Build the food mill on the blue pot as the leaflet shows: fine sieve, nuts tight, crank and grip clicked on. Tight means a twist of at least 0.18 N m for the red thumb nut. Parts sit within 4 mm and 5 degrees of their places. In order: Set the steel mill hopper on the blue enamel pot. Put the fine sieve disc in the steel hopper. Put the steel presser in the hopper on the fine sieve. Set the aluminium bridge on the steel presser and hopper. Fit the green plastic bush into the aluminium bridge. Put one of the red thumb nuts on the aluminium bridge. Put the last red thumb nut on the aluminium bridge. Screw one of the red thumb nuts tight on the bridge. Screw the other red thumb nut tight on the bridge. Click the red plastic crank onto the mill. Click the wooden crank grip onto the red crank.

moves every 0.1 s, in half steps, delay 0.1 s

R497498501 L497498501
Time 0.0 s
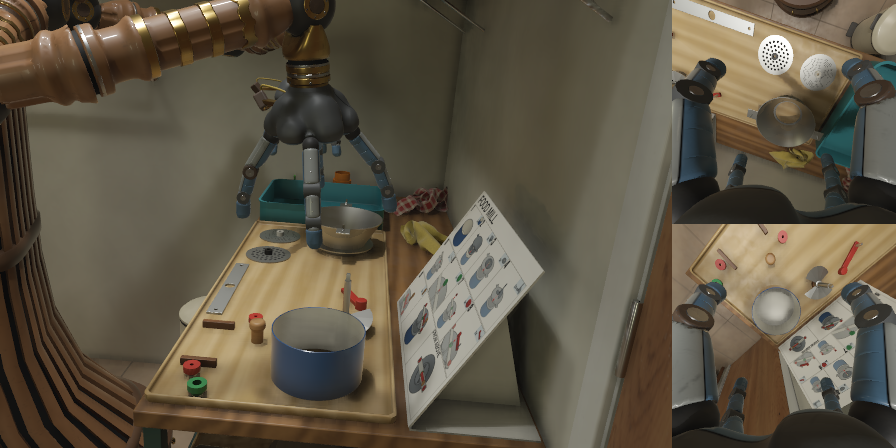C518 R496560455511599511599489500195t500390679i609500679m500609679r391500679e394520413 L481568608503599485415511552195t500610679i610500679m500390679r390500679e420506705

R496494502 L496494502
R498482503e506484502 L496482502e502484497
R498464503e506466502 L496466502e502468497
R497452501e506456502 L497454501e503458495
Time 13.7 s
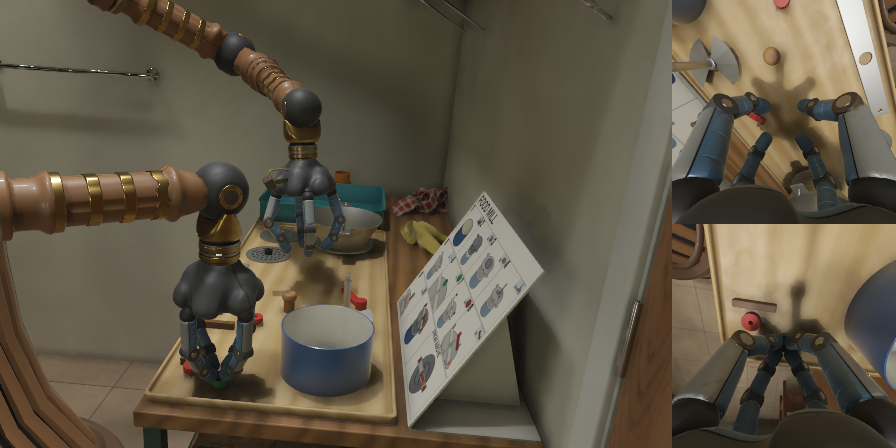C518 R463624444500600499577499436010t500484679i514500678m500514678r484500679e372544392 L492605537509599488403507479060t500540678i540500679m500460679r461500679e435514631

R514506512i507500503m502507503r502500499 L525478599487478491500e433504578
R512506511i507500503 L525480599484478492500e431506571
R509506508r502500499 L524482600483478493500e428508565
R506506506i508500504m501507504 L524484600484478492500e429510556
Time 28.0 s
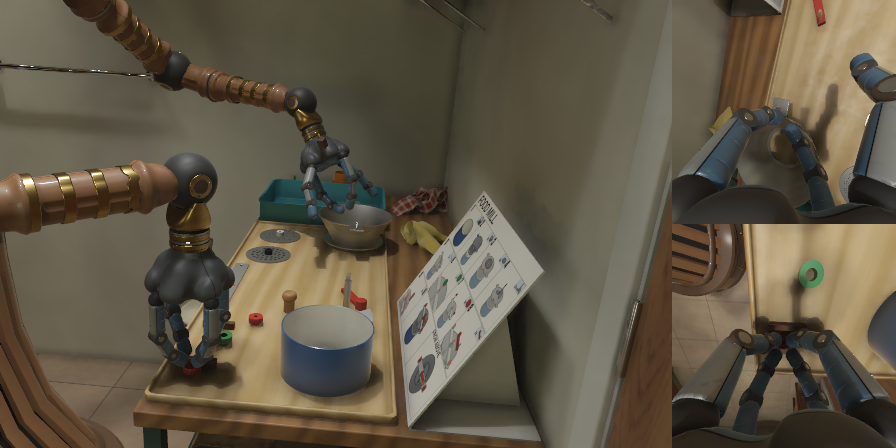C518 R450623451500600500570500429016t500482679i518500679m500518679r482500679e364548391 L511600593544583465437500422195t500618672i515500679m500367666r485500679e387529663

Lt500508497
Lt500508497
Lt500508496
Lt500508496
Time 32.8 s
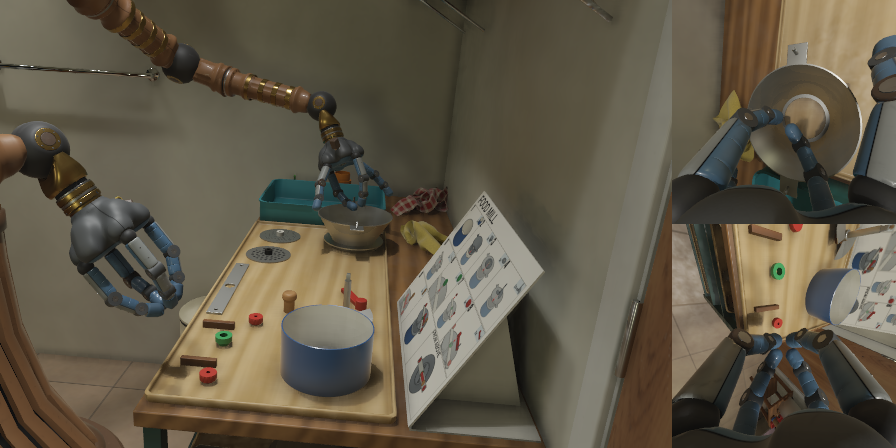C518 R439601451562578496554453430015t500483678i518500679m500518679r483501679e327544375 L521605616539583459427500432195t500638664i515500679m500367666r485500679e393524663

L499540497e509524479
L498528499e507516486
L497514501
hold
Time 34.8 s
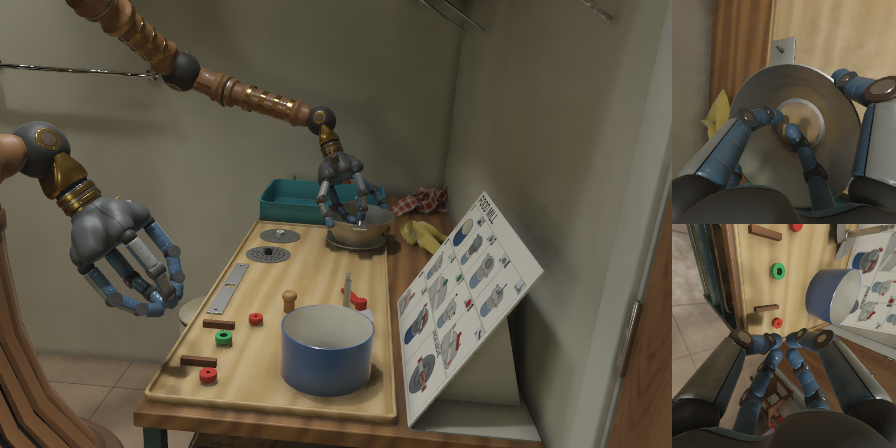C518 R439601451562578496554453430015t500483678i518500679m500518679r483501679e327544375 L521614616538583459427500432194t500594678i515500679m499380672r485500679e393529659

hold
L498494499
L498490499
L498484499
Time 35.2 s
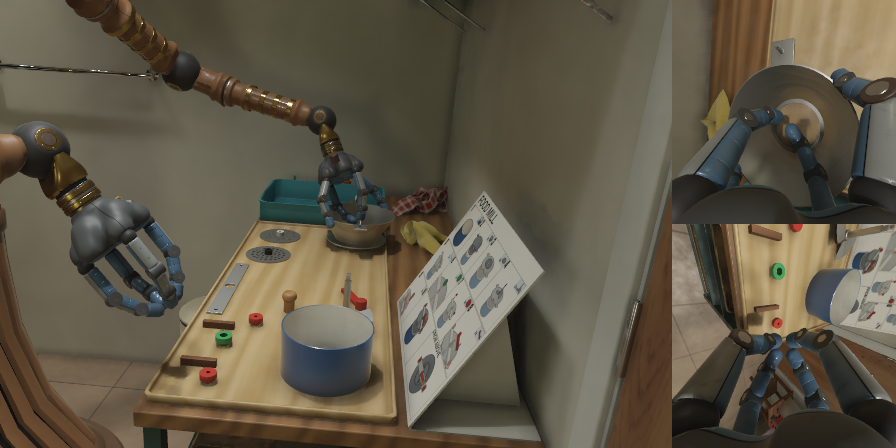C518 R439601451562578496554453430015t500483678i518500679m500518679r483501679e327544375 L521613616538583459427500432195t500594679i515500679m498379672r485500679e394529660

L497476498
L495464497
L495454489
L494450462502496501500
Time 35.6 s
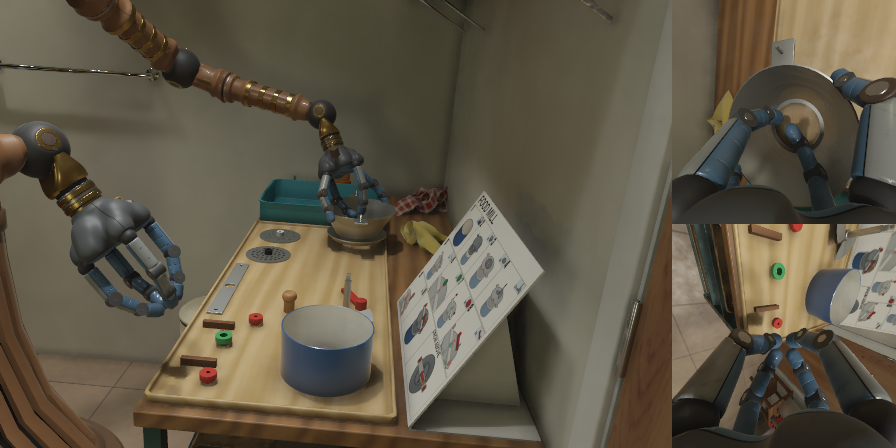C518 R439601451562578496554453430015t500483678i518500679m500518679r483501679e327544375 L521608616539583459427500432195t500594679i515500679m498379672r485500679e393527661

L491450431502492501500
L489454416502490501500e510494499
L488460413500490500500
L488464410500492500500
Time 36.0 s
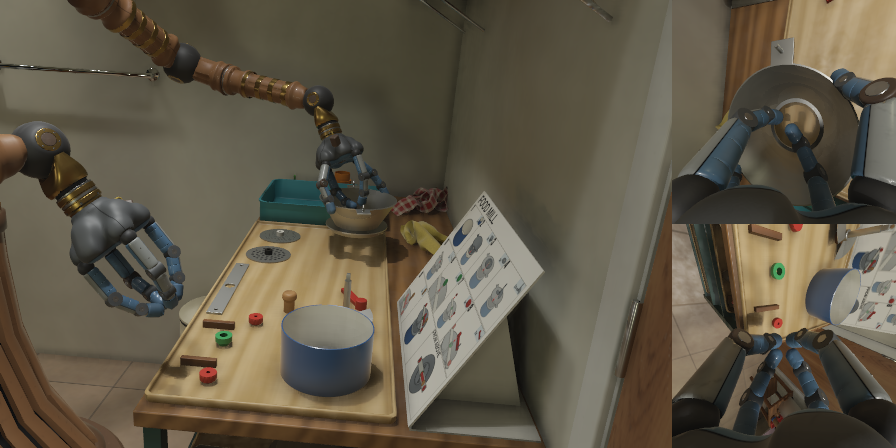C518 R439601451562578496554453430015t500483678i518500679m500518679r483501679e327544375 L519599601540584463432500427195t500594679i515500679m498379672r485500679e393524663

L488466410500492500500
L488470410500492500500
L486472409500492500500e529512474
L486474409500492500500
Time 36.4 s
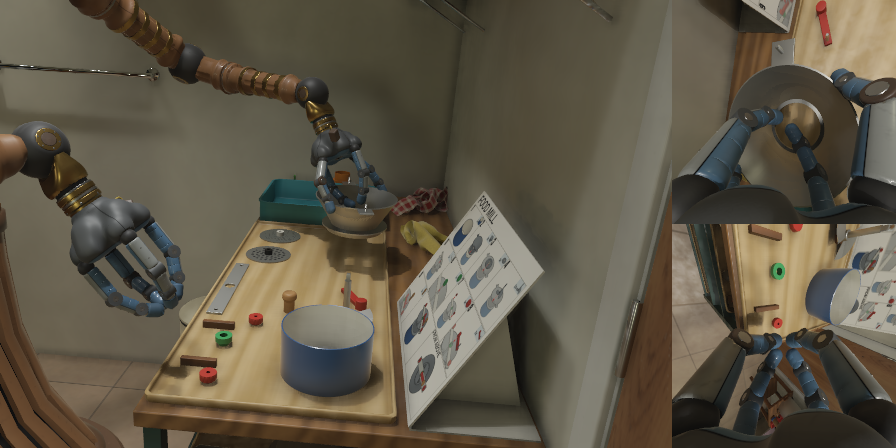C518 R439601451562578496554453430015t500483678i518500679m500518679r483501679e327544375 L517592582543584466437500422195t500594679i515500679m498379672r485500679e398524661

L487474407500492500500
L487474407500490500500
L486476409500490500500
L486478409500492500500e541520453
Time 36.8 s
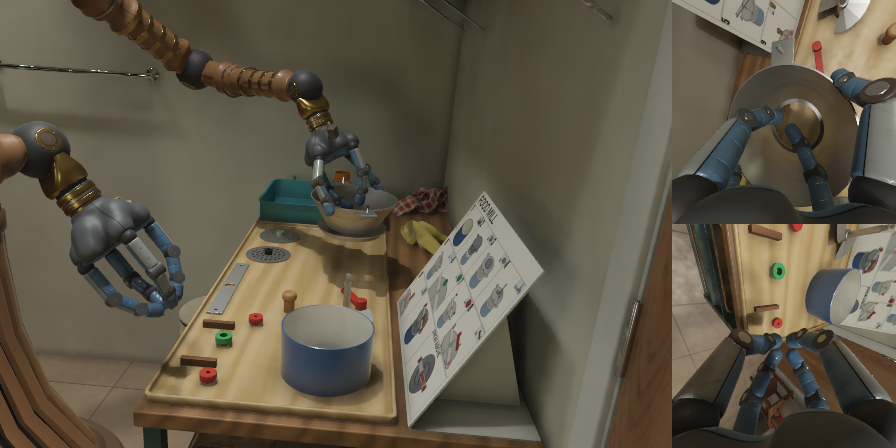C518 R439601451562578496554453430015t500483678i518500679m500518679r483501679e327544375 L515588562545584469443500418195t500594679i515500679m498379672r485500679e405527654

L487478407500492500500
L487478407501490498500
L488478410501490498500
L486480409498492499500
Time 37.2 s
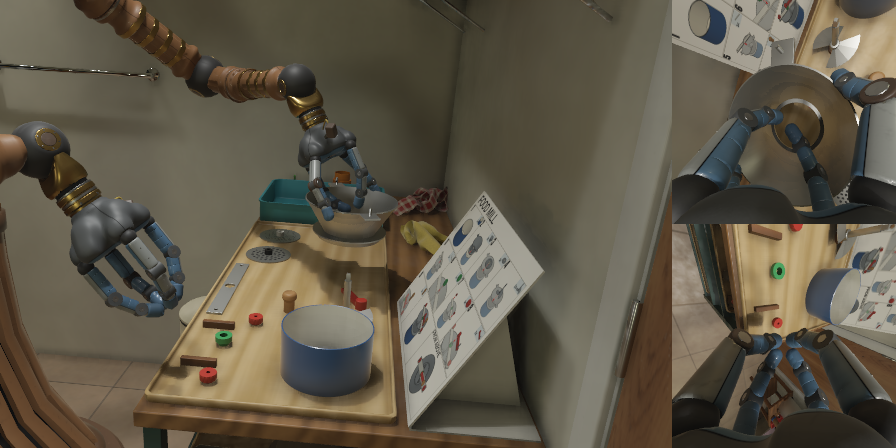C518 R439601451562578496554453430015t500483678i518500679m500518679r483501679e327545375 L513584542547584473449500414195t500594679i515500679m498379672r485500679e414530644

L487482407498492499500e544514433
L487482407501490498500e543514428
L486484409501490498500
L486484409499492497500
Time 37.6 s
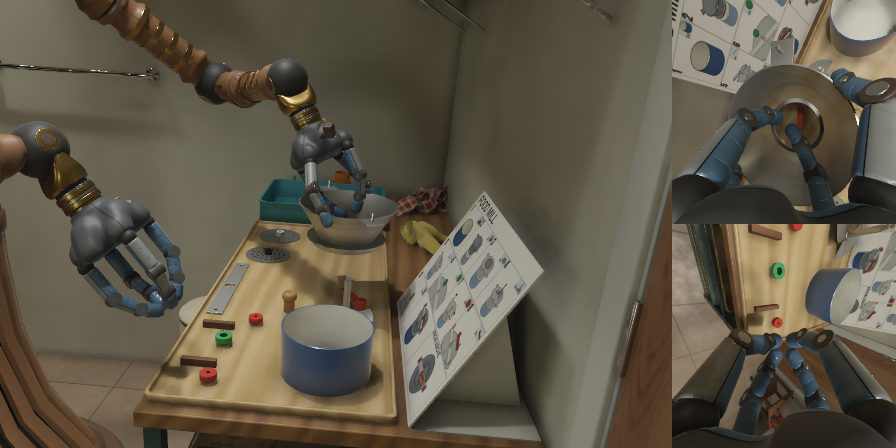C518 R439601451562578496554453430015t500483678i518500679m500518679r483501679e327544375 L511581522549584476456500410195t500594679i515500679m498379672r485500679e423533630

L486486409499492497500
L486490409499490497500
L488494410499490497500
L489498423498494499500
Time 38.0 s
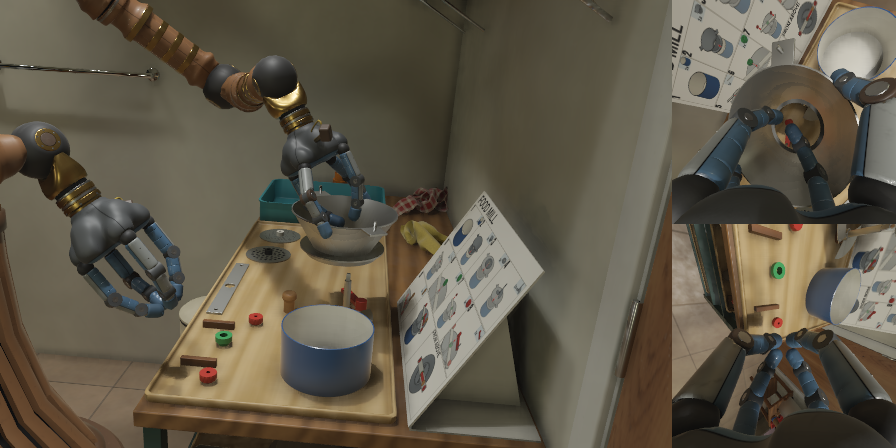C518 R439601451562578496554453430015t500483678i518500679m500518679r483501679e327544375 L509579501551583479462500407195t500594679i515500679m498379672r485500679e432533614

L491502441500494500500
L493506464
L495506482499498497500
L497502498
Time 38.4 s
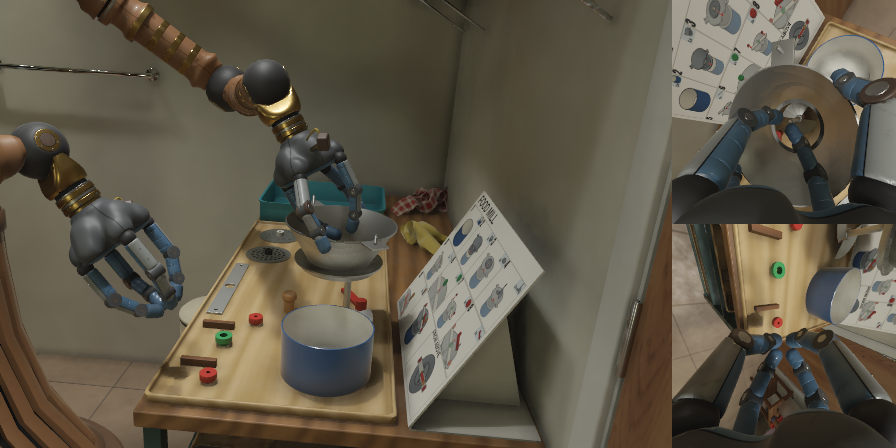C518 R439601451562578496554453430015t500483678i518500679m500518679r483501679e327544375 L508580490552583482466500406195t500594679i515500679m498379672r485500679e437533601

L496500502
hold
hold
hold
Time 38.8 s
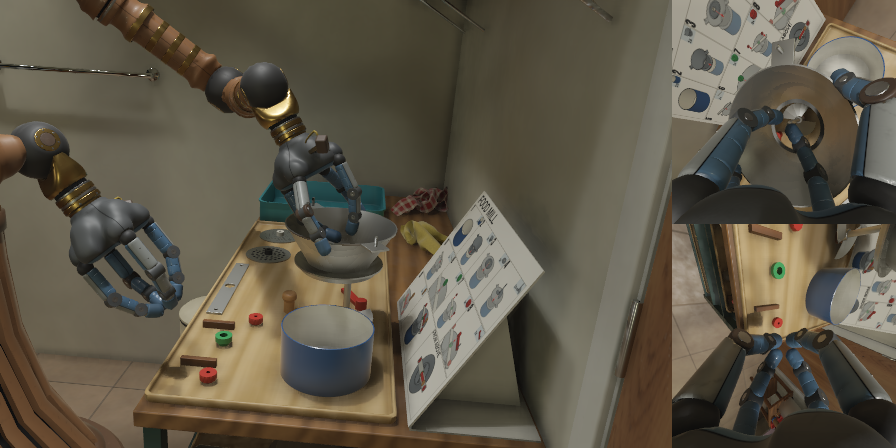C518 R439601451562578496554453430015t500483678i518500679m500518679r483501679e327544375 L508581489553583481467500406195t500594679i515500679m498379672r485500679e436534600

hold
L498496503
L497496505
hold
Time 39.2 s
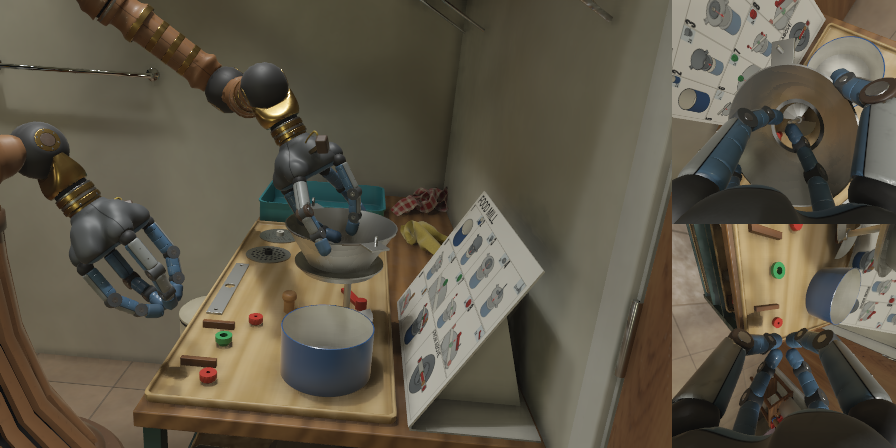C518 R439601451562578496554453430015t500483678i518500679m500518679r483501679e327544375 L508581489553583481466500406195t500594679i515500679m498379672r485500679e436534601

hold
hold
L498500489e502504482
L496502473
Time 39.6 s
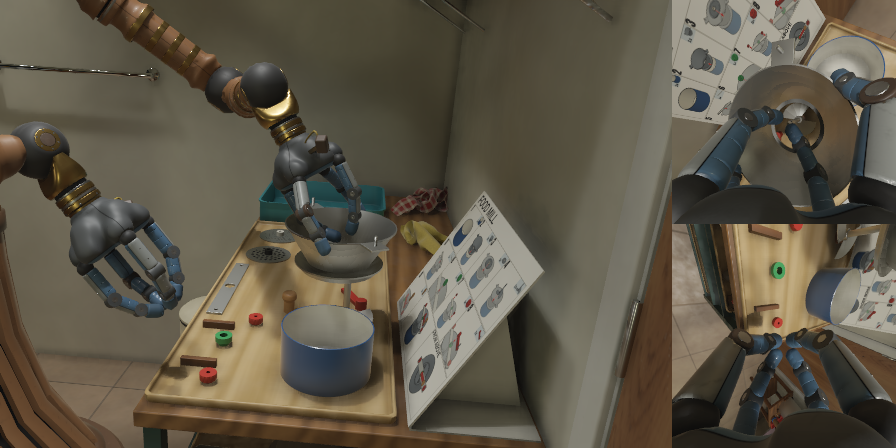C518 R439601451562578496554453430015t500483678i518500679m500518679r483501679e327544375 L508581489553583481466500406195t500594679i515500679m498379672r485500679e436534601

L492500451
L491494431
L487496415
L487498407
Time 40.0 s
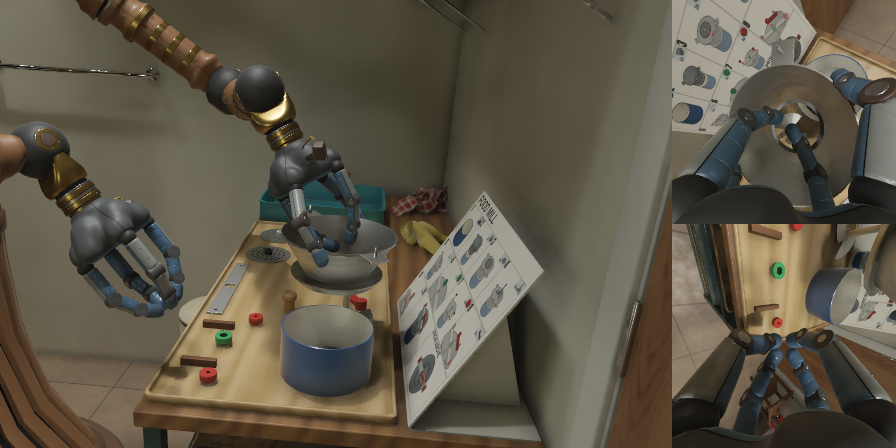C518 R439601451562578496554453430015t500483678i518500679m500518679r483501679e327544375 L507582477553583481467500406195t500594679i515500679m498379672r485500679e439533591

L487510412500500500500e527466420
L489524423e521470430
L492530447e505490446
L492530468e496504463
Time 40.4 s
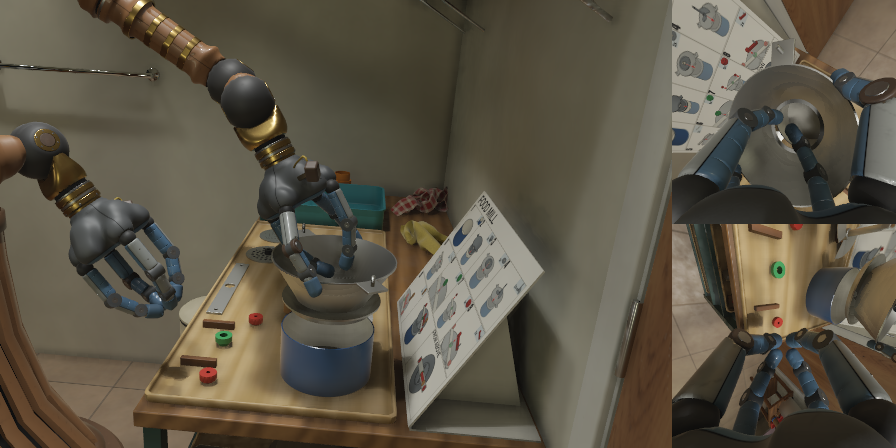C518 R439601451562578496554453430015t500483678i518500679m500518679r483501679e327544375 L505586458552583482467501406195t500594679i515500679m498379672r485500679e444528574

L494524487e499500483
L496516499e505492496
L499508504e507486500
L498506503e508484498
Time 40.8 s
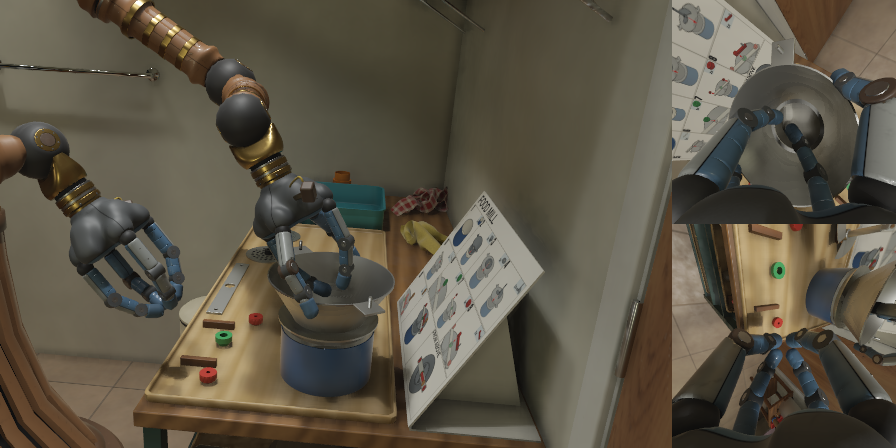C518 R439601451562578496554453430015t500483678i518500679m500518679r483501679e327545375 L504592455553583482467500406195t500594679i515500679m498379672r485500679e444528569

L498506503e505492496
L498506503e501500496
L498506503e499502494
L498506503
